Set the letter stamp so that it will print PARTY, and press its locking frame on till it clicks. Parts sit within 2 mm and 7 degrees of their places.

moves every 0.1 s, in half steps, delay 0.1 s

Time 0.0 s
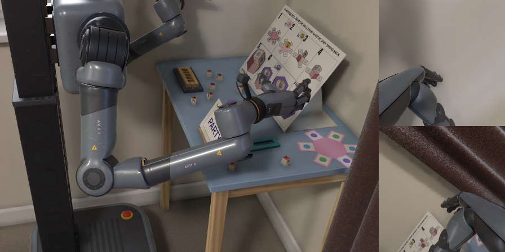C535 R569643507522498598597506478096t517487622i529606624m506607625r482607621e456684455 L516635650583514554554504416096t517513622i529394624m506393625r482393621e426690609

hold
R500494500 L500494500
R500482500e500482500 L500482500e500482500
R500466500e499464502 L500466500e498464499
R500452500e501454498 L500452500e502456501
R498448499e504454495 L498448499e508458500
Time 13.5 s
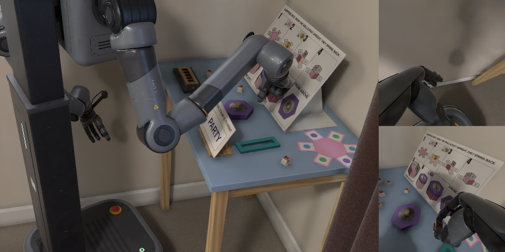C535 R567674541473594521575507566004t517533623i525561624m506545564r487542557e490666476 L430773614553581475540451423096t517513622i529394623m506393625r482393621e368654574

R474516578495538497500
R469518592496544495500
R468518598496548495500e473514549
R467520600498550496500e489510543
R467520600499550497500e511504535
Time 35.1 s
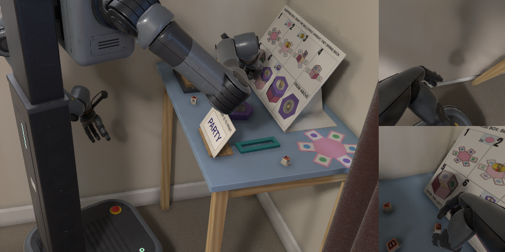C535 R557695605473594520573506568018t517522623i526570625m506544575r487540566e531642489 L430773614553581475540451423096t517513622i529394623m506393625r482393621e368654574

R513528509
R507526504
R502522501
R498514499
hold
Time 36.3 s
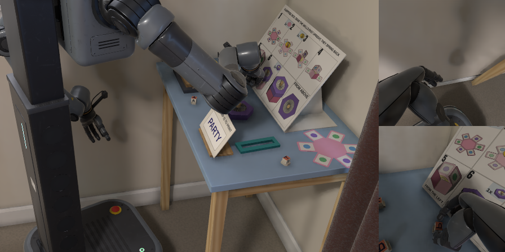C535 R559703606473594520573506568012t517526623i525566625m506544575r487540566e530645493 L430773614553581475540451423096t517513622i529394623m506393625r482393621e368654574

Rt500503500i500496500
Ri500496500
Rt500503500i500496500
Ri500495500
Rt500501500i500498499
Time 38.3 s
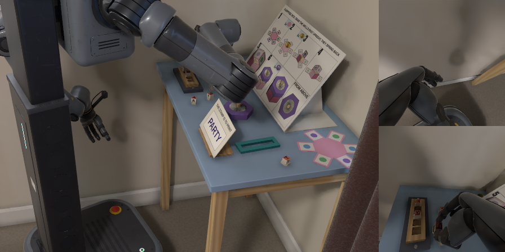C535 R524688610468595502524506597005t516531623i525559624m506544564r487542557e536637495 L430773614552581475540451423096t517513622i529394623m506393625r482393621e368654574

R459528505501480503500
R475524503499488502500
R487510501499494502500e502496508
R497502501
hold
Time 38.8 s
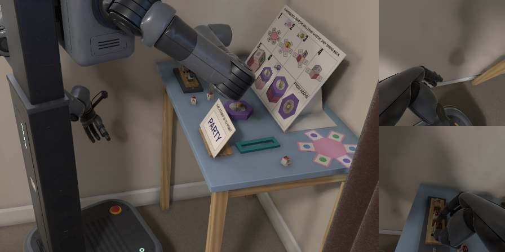C535 R514693611467594496508507599005t516531623i525559624m506545563r486543556e535639499 L430773614552581475540451423096t517513622i529394623m506393625r482393621e368654574

hold
R501502498
R502506497501504498500
R502508497
R501508498
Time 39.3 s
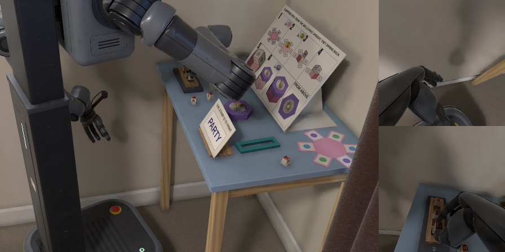C535 R514694611467594497509506599005t516531623i525559624m506545563r486543556e535639498 L430773614553581475540451423096t517513622i529394623m506393625r482393621e368654574

R500508500
R500508500
R500508500
R500508500
R500508500
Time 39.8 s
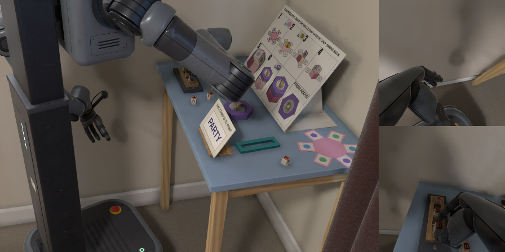C535 R514697611467594497509506599005t516531623i525559624m506545563r486543556e534640498 L430773614552581475540451423096t517513622i529394623m506393625r482393621e368654574

R500508500
R500508500
hold
hold
hold
Rt502505499i500495499
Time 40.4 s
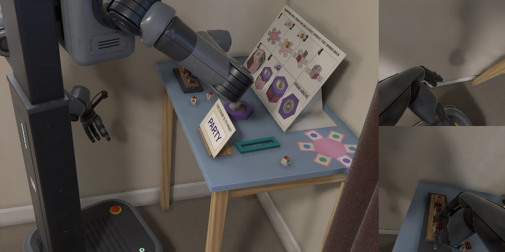C535 R514698611467594497509506599005t516530623i525559624m506545563r486543556e534640498 L430773614552581475540451423096t517513622i529394623m506393625r482393621e368654574

R500502500t500501500i500499500
Rt500499500i500501500
R500498500t500498500i500501500
Rt500498500i500502500
R500496500t500497500i500503500
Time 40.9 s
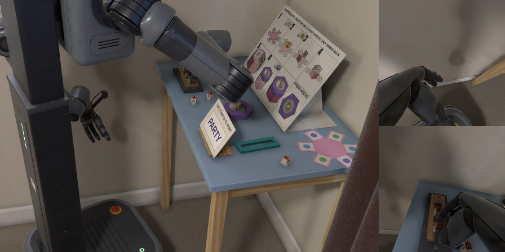C535 R514698611467594497509506599008t516528623i525561625m506545563r486543556e534640499 L430773614552581475540451423096t517513622i529394623m506393625r482393621e368654574

R500494500t500495500i501507500m500499504r500499504
R501488498t500497500m500500506r500499505
R502470497t500498500m500500506r500500506
R506454490i500502500m500500506r500499505
R525460461501496498500m500500505r500499505
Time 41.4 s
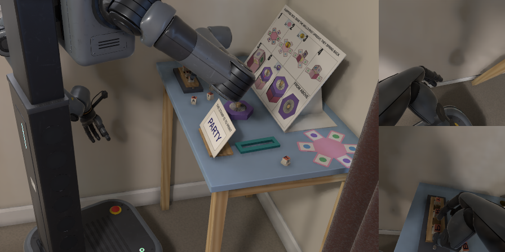C535 R515693610467594497509506599016t516524623i525568625m506544570r487542562e535639498 L430773614553581475540451423096t517513622i529394623m506393625r482393621e368654574

R544476431503490499500m500500504
R554486413504490498500
R557492408502490497500
R556494410501488498500
R556494413501488498500
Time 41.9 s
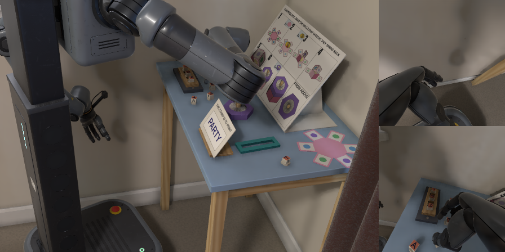C535 R527688590470595497502503600016t516524623i526569625m506544574r487541566e537630481 L430773614553581475540451423096t517513622i529394623m506393625r482393621e368654574

R555494411501490498500
R557494411502490497500e490448441
R556492410502488497500
R556492413499488497500
R555494411499490497500
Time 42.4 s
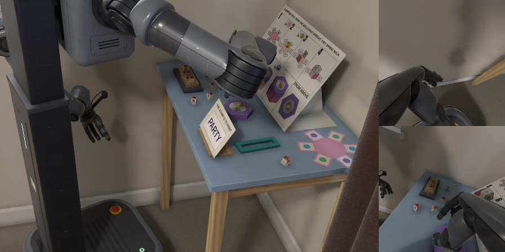C535 R542686566474596496491501600016t516524623i526569625m506544574r487541566e534616463 L430773614553581475540451423096t517513622i529394623m506393625r482393621e368654574

R556494413501490498500
R555494411501488498500
R556494410499488497500
R557494411499490497500
R556494413501490498500
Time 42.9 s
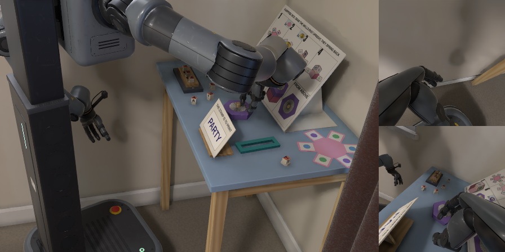C535 R557684542477597495482501598016t516524623i526569625m506544574r487541566e529607453 L430773614553581475540451423096t517513622i529394623m506393625r482393621e368654574

R555496411501488498500e490482486
R555500411499488497500e494482491
R555510414500490496500
R554522416499490497500
R551532416499490497500
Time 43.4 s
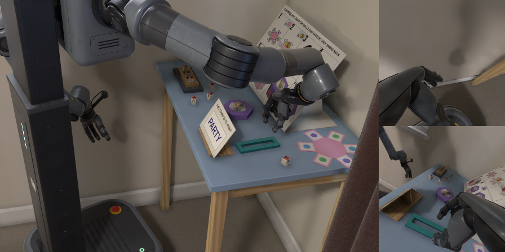C535 R572685518481598494472500596016t516524623i526569625m506544574r487541566e527603450 L430773614553581475540451423096t517513622i529394623m506393625r482393621e368654574

R549536420499490497500
R541532433499492497500
R530522453499494497500
R516510475
hold
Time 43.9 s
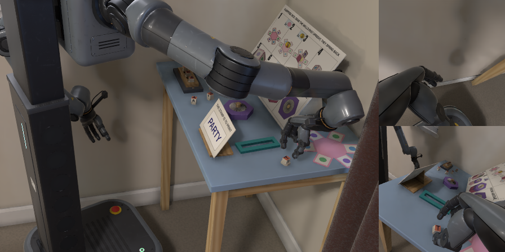C535 R583693501483598493465500594016t516524623i526569625m506544574r487541566e528610453 L430773614552581475540451423096t517513622i529394623m506393625r482393621e368654574

hold
hold
R500514512
R500528526
R500532526500498500500
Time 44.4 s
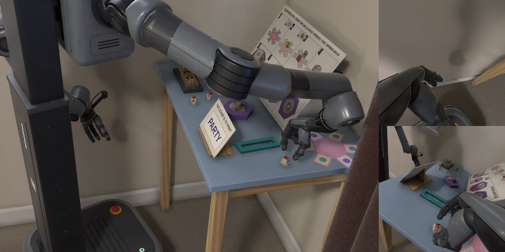C535 R583695502483598493465501594016t516524623i526569625m506544574r487541566e528611454 L430773614553581475540451423096t517513622i529394623m506393625r482393621e368654574

R501528517
R499526509500500500500
R498524503
R500514500
hold
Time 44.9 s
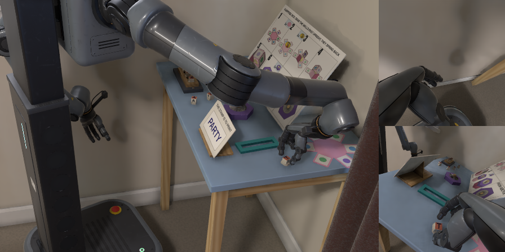C535 R583702505483598493465501594016t516524623i526569625m506544574r487541566e530617457 L430773614553581475540451423096t517513622i529394623m506393625r482393621e368654574

hold
hold
Rt501504500i500495500
hold
Rt500504500i499495500
Rt500503501i500494500
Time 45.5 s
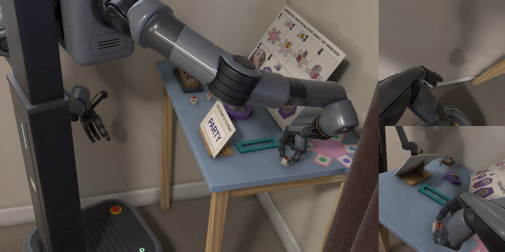C535 R583702505483598493465501594011t517527623i525565625m506544574r487541566e530617457 L430773614552581475540451423096t517513622i529394623m506393625r482393621e368654574

Rt500503501i500494500
Rt500504500i499494500
Rt500506500i499494500
Rt500503499i500497499
Rt501506498i500494497m500500499
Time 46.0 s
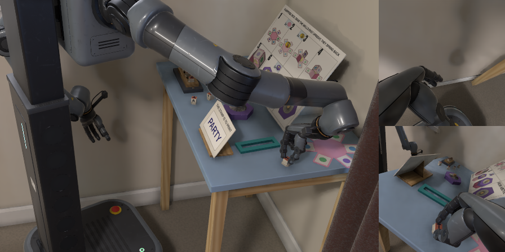C535 R583702505483598493465501594004t516531624i524558626m506544574r487541566e530617457 L430773614553581475540451423096t517513622i529394623m506393625r482393621e368654574

Rt501510497i499490496m500500497r500500497
R499488502t501512497i499490496e502486497
R498464503t502511497i499490496m500500497r500500497
R490450515500508500500t502506498i500495498m500500497r500500497
R475448539499520497500i500499500m500500497r500500497
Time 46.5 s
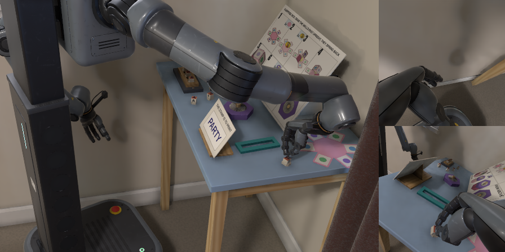C535 R583697506484598493465501594000t517539622i524550622m506544571r487541563e530614456 L430773614552581475540451423096t517513622i529394623m506393625r482393621e368654574

R461454561499530494500t501502500i500498500m500500497r500500497
R509510487502494501500t499499502i500502502m500499506r500499506
Ri500501502
Rt500502501i500499501
Rt500504500
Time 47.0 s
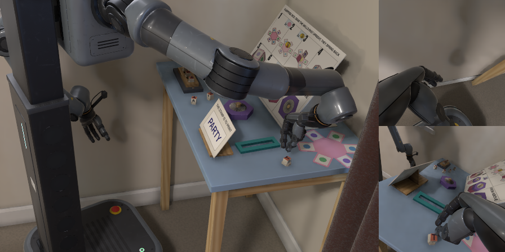C535 R582695508483598494469501595000t516537624i524552625m506543574r487540566e528612454 L430773614552581475540451423096t517513622i529394623m506393625r482393621e368654574

Rt501502499
R498500499498496499500t501502499i500498499
R508510491500490500500t500496500i500504500
R515520488499488502500t500489501i501513501
R510526492500492500500t500485500i502518501
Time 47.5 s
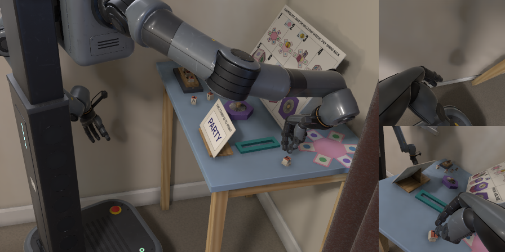C535 R583696506484598493464501593000t517537623i524553625m506543575r487540567e529613455 L430773614553581475540451423096t517513622i529394623m506393625r482393621e368654574

R502530497500496500500i501513500
R498532499
R500528500
hold
hold
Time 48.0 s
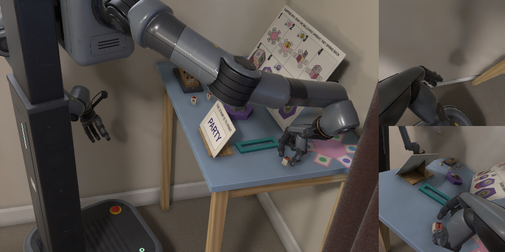C535 R584704506484598492462501592016t517524623i525569625m506543575r487540567e531619459 L430773614553581475540451423096t517513622i529394623m506393625r482393621e368654574

R500500500
hold
R499500502
R500502504
R500504504500498500500
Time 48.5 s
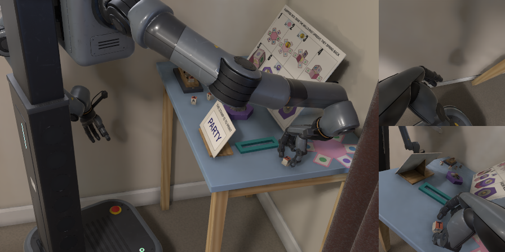C535 R584704506484598492462501592016t517524623i526569625m506543575r487540567e531619459 L430773614552581475540451423096t517513622i529394623m506393625r482393621e368654574

R498504503
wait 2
Rt500501500i500499500
Rt500505500i500495500
hold
Rt500504500i500495500
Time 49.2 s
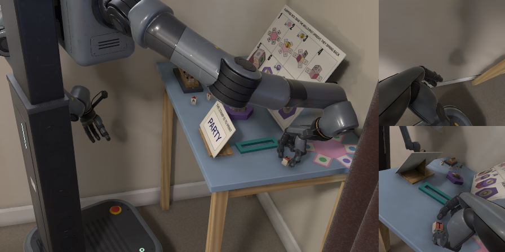C535 R583705506484598492461501592014t517525623i525567625m506543575r487540567e531619460 L430773614552581475540451423096t517513622i529394623m506393625r482393621e368654574

Rt500503500i500495500
Rt500503500i500495500
Rt500503500i500495500
Rt500504500i500495500
Rt500501500i500497499
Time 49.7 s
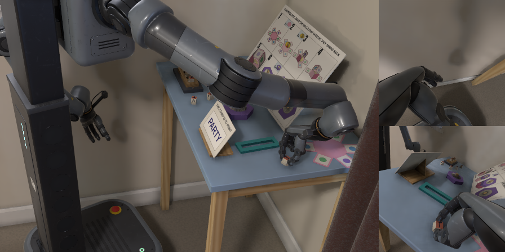C535 R583705506484598492461501592006t517530623i525560625m506543575r487540567e531619460 L430773614552581475540451423096t517513622i529394623m506393625r482393621e368654574

Rt501505498i500494497m500500498r500501498
R500500500t501509497i499491496m500500497r500500497
R499482502t501510497m500500497r500500497
R498458503500502500500i499491497m500500497r500500497e498468484
R490446520499510497500t502509498m500500497r500500497
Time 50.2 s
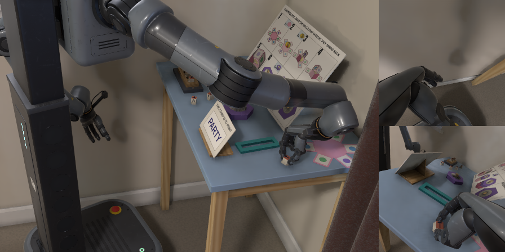C535 R583703507484598492461501592003t516531623i524558624m506543572r487540564e531619459 L430773614552581475540451423096t517513622i529394623m506393625r482393621e368654574

R475448543500522496500m500500497r500500497
R459452564500532496500m500500497r500500497
R451454576500538496500
R447458582500540496500m500500497r500501497
R446464584502542494500
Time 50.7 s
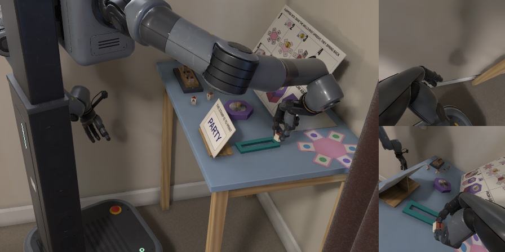C535 R576690519486599495482503598003t516531623i524558624m506543568r487540560e526605450 L430773614553581475540451423096t517513622i529394623m506393625r482393621e368654574

R446476584502544494500m500500497r500501498
R444490583502544497500
R448498581502542497500
R452500578503538495500t503509498m500501499r500501499
R449502579503536495500
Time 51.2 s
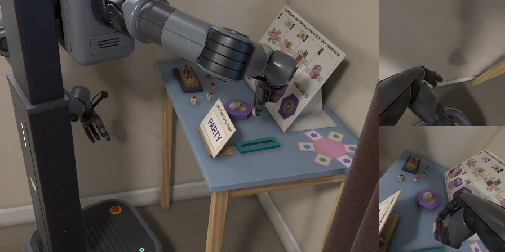C535 R561684542489599500522502598003t516532623i524558624m506544564r487542557e524598447 L430773614553581475540451423096t517513622i529394623m506393625r482393621e368654574

R444502583502540497500e495598508
R444502587503544495500
R445502589503548495500
R446502591504548498500
R443502592504546498500
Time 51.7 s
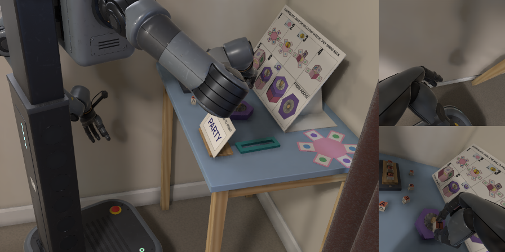C535 R548684562492600506552500585003t517532623i524558624m506544564r486542556e523624452 L430773614553581475540451423096t517513622i529394623m506393625r482393621e368654574

R441502593502546497500
R440502593501546498500
R441502593503546499500e481582630
R441502593503546499500e477564635
R440502590502544501500e467550636
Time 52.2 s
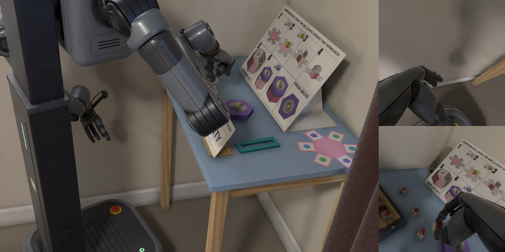C535 R531684589496599512586497551003t517532623i524558624m506544564r486542556e518653480 L430773614552581475540451423096t517513622i529394623m506393625r482393621e368654574

R443502582502540501500e461536627
R448506574502536501500e459522609
R457514563502532501500e460512591
R462518556503528502500e471502579
R466520552503526502500e473498571
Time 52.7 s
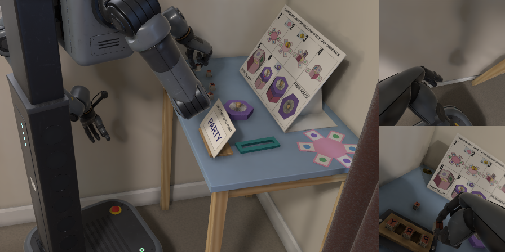C535 R517686610499599515598498517003t517532623i524558624m506544564r486542556e509662512 L430773614552581475540451423096t517513622i529394623m506393625r482393621e368654574

R466522552503526502500e466496568
R467522548501524503500
R471516541501520503500
R485508524502510501500
hold
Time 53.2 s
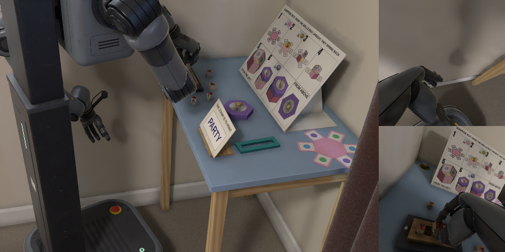C535 R509692624501599517600500494003t517532623i524558624m506544564r486542556e500660529 L430773614552581475540451423096t517513622i529394623m506393625r482393621e368654574

R501500498
hold
hold
R502504501502500501500
R503508502
